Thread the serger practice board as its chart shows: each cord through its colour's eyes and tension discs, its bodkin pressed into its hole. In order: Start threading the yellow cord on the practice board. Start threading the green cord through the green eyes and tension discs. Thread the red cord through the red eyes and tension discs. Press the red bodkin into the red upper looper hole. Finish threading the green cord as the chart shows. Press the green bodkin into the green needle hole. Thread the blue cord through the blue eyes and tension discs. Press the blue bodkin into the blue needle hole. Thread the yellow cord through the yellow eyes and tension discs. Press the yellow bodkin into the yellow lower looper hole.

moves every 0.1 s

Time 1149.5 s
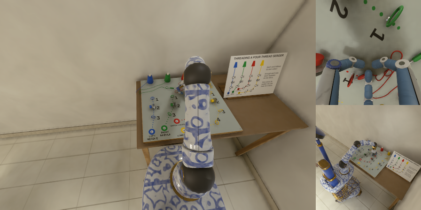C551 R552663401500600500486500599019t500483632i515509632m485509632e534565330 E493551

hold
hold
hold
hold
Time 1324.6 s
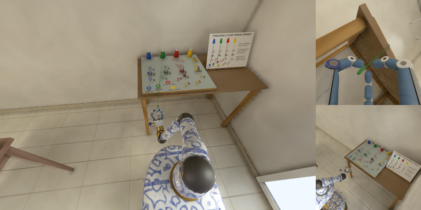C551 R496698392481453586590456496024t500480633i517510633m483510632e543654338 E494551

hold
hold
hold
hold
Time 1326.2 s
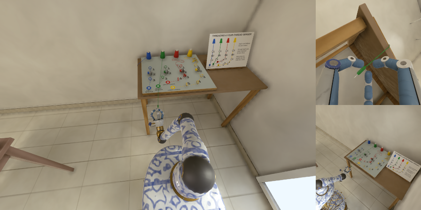C551 R496698392481453586590456496024t500480633i517510633m483510632e543654338 E494551

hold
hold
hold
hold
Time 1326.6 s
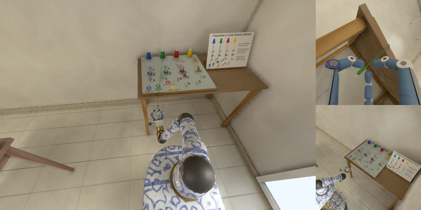C551 R496698392481453586590456496024t500480633i517510633m483510632e543654338 E494551

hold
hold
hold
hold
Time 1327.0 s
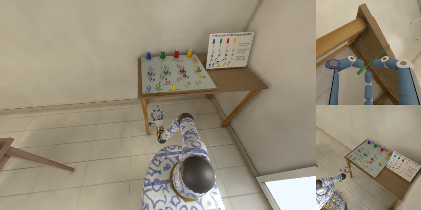C551 R496698392481453586590456496024t500480633i517510633m483510632e543654338 E494551

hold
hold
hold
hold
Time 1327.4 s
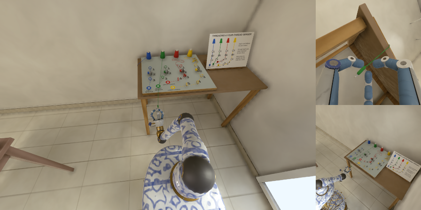C551 R496698392481453586590456496024t500480633i517510633m483510632e543654338 E494551

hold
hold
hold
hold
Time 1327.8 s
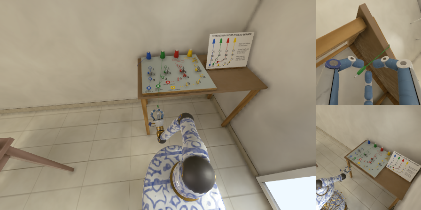C551 R496698392481453586590456496024t500480633i517510633m483510632e543654338 E494551

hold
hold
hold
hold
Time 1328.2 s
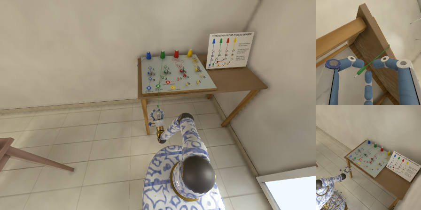C551 R496698392481453586590456496024t500480633i517510633m483510632e543654338 E494551

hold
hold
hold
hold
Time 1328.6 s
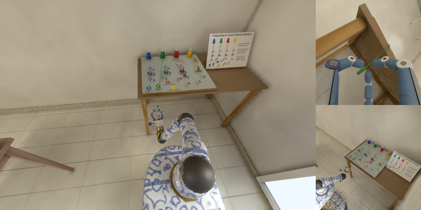C551 R496698392481453586590456496024t500480633i517510633m483510632e543654338 E494551

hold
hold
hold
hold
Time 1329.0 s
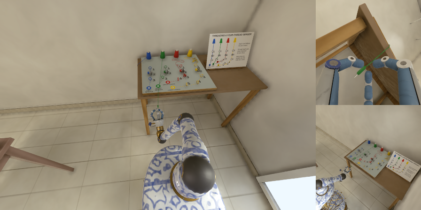C551 R496698392481453586590456496024t500480633i517510633m483510632e543654338 E494551

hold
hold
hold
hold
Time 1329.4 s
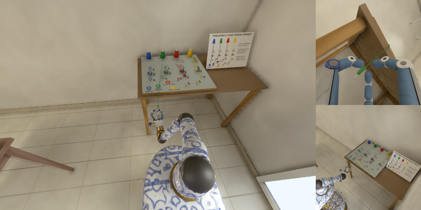C551 R496698392481453586590456496024t500480633i517510633m483510632e543654338 E494551

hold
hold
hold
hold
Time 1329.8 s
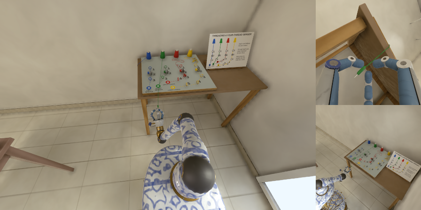C551 R496698392481453586590456496024t500480633i517510633m483510632e543654338 E494551

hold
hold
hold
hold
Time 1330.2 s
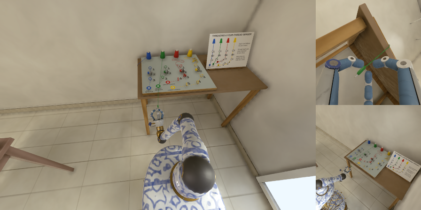C551 R496698392481453586590456496024t500480633i517510633m483510632e543654338 E494551

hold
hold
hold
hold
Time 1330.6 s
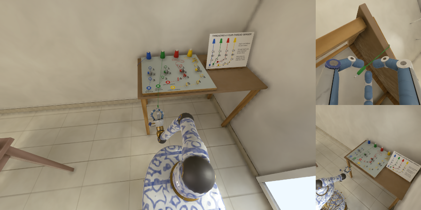C551 R496698392481453586590456496024t500480633i517510633m483510632e543654338 E494551

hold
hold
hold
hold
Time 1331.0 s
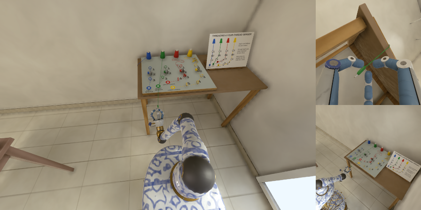C551 R496698392481453586590456496024t500480633i517510633m483510632e543654338 E494551

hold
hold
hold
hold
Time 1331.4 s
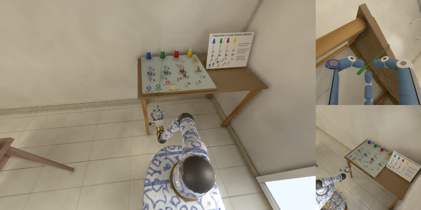C551 R496698392481453586590456496024t500480633i517510633m483510632e543654338 E494551

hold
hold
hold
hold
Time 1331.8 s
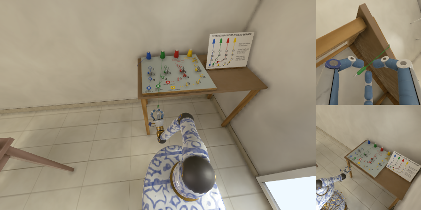C551 R496698392481453586590456496024t500480633i517510633m483510632e543654338 E494551

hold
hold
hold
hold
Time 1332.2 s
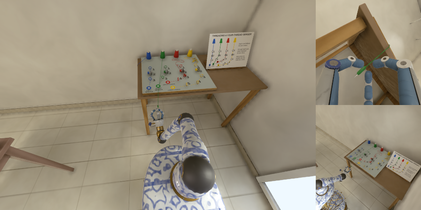C551 R496698392481453586590456496024t500480633i517510633m483510632e543654338 E494551

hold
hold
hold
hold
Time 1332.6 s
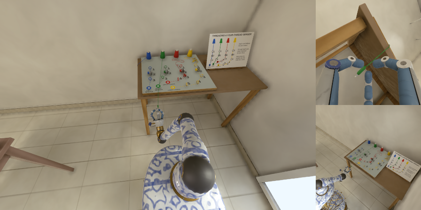C551 R496698392481453586590456496024t500480633i517510633m483510632e543654338 E494551

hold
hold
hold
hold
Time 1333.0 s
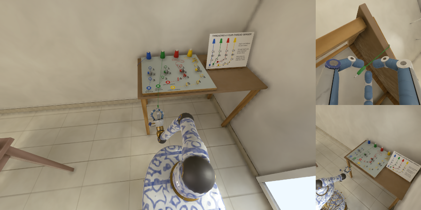C551 R496698392481453586590456496024t500480633i517510633m483510632e543654338 E494551

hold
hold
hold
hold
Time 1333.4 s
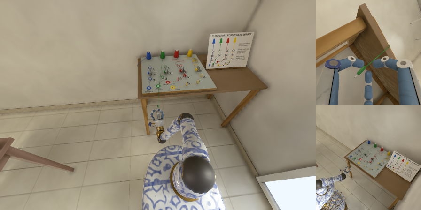C551 R496698392481453586590456496024t500480633i517510633m483510632e543654338 E494551

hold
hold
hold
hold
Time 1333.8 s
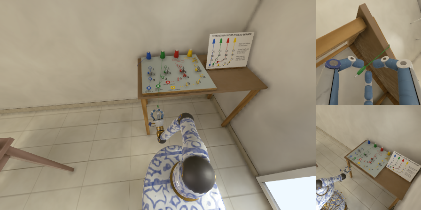C551 R496698392481453586590456496024t500480633i517510633m483510632e543654338 E494551

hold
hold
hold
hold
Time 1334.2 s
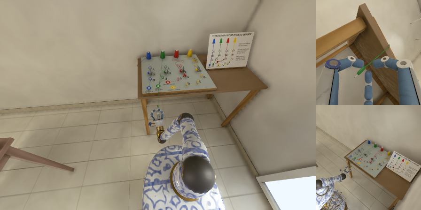C551 R496698392481453586590456496024t500480633i517510633m483510632e543654338 E494551

R505502503
R510504505
R511505505
R511505505
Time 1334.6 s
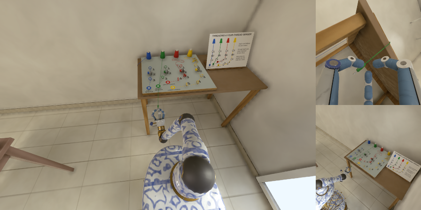C551 R500699394481453586590456496024t500480633i517510633m483510632e544655338 E494551

R511505505
R511505505
R511504506
R511504506
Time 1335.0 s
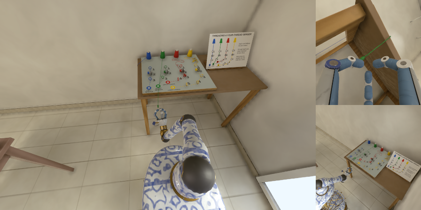C551 R504702396481453586590456496024t500480633i517510633m483510632e546656337 E494551

R511505505
R511505505
R511505505
R510504505
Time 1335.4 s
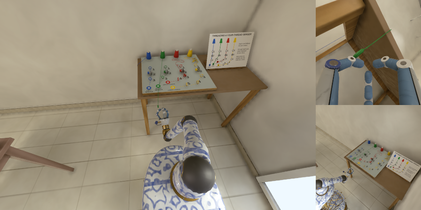C551 R509704398481453586590456496024t500480633i517510633m483510632e548658335 E494551

R506502503
hold
R500500500
hold
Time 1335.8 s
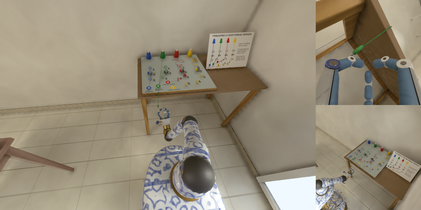C551 R511705399481453586590456496024t500480633i517510633m483510632e549658335 E494551

hold
hold
hold
hold
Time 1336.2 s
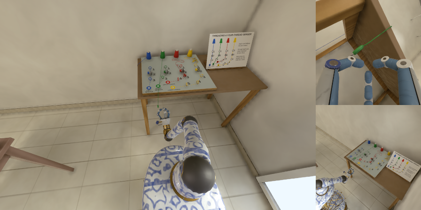C551 R511705399481453586590456496024t500480633i517510633m483510632e549658335 E494551

hold
hold
hold
hold
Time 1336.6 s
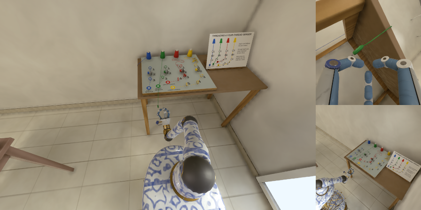C551 R511705399481453586590456496024t500480633i517510633m483510632e549658335 E494551

hold
R497499499
R493499498
R490499498
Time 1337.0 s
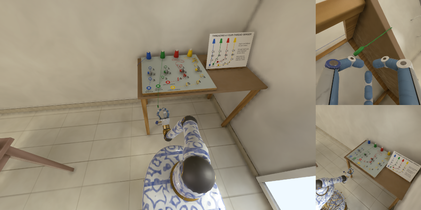C551 R509704399481453586590456495024t500480633i517510633m483510632e548658335 E494551

R489499498
R489498499
R490497500
R491496502
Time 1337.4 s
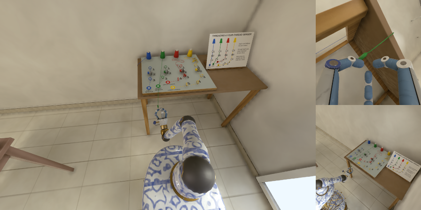C551 R505704398481453586590456495024t500480633i517510633m483510632e545658336 E494551

R491495504
R491495506
R493495507
R495495507
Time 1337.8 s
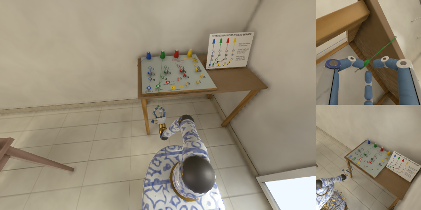C551 R501702401481453586590456495024t500480633i517510633m483510632e543657337 E494551

R496495507
R497496506
R499497505
hold
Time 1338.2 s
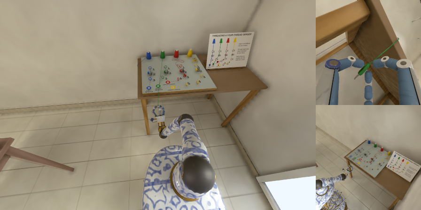C551 R500700404481453586590456495024t500480633i517510633m483510632e543656337 E494551

hold
hold
hold
hold
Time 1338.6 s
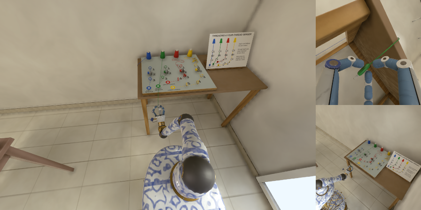C551 R500700404481453586590456496024t500480633i517510633m483510632e543655337 E494551

hold
hold
hold
hold
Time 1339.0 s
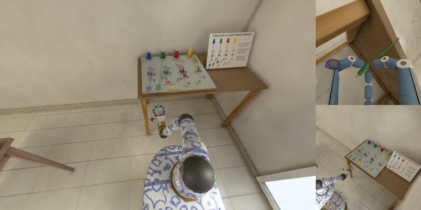C551 R500700404481453586590456496024t500480633i517510633m483510632e543655337 E494551

hold
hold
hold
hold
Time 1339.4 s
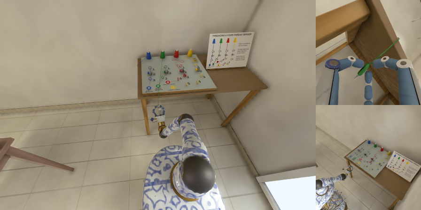C551 R500700404481453586590456496024t500480633i517510633m483510632e543655337 E494551

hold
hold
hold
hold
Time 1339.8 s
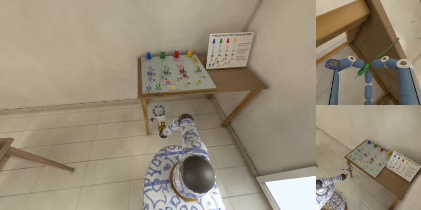C551 R500700404481453586590456496024t500480633i517510633m483510632e543655337 E494551

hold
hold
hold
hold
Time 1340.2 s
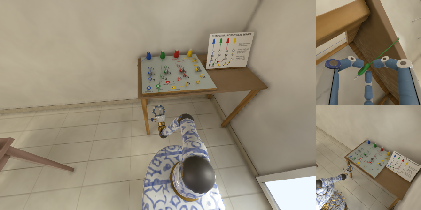C551 R500700404481453586590456496024t500480633i517510633m483510632e543655337 E494551

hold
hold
Rt500504500i497498500m503498500
Rt500505500i496498500m504497500
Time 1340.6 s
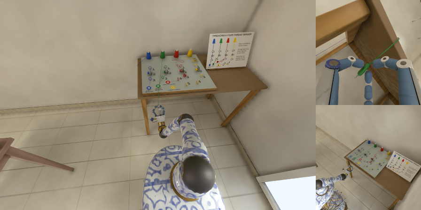C551 R500700404481453586590456496023t500481633i517510633m483510633e543655337 E494551

Rt500505500i496498500m504497500
Rt500505500i496497500m504497500
Rt500500499i499499499m501499499
Rt500502498i496498497m504498497
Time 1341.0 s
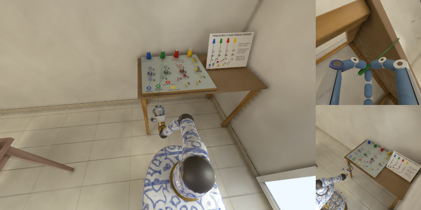C551 R500700404481453586590456496012t500486633i512507633m487507633e543655337 E494551

Rt500502498i496498497m504498497
Rt500502499i498499499m502499499
Ri499499500
Rt500502499m502498499
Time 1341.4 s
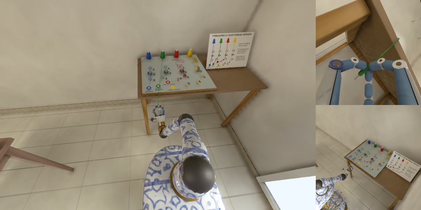C551 R500700404481453586590456496009t500487632i510506630m489507631e543655337 E494551

Ri499499500
hold
Rt500502499m502497499
Rt500503499i498499499m503497499
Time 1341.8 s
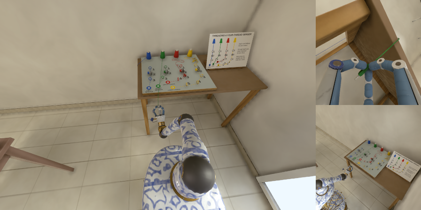C551 R500700404481453586590456496008t500487632i509505631m489507632e543655337 E494551

hold
R500496496498500500500t500502499i499500500m502497499
R501491490496500499500i500501500
R502485485493501499500t500501499
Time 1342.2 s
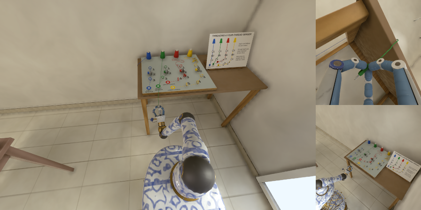C551 R500698402481456588589455497008t500487632i508505630m489507632e545652339 E494551

R502481482492501499500
R502476480491501498500m501498498e525470506
R503472480489501498500e536470501
R504467482489500498500i501500501m501498499e541471496
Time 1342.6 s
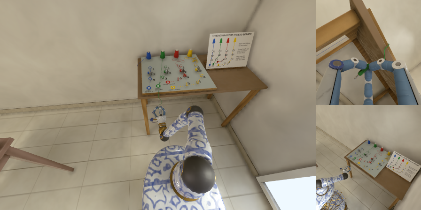C551 R501689393482471594588453502008t500487632i508505630m489506632e556639341 E494551

R503465485489500498500e541473492
R502463488489501498500e532469493
R501461491489500498500e522461495
R500461495489500498500e519456495
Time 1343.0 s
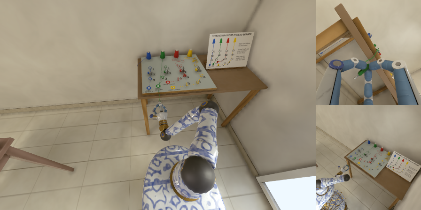C551 R502673388482489598587451510009t500487632i509505631m488506632e570624339 E494551

R500462499489501499500
R500462502489501499500
R499461503489500498500
R499461505488500498500e505441485
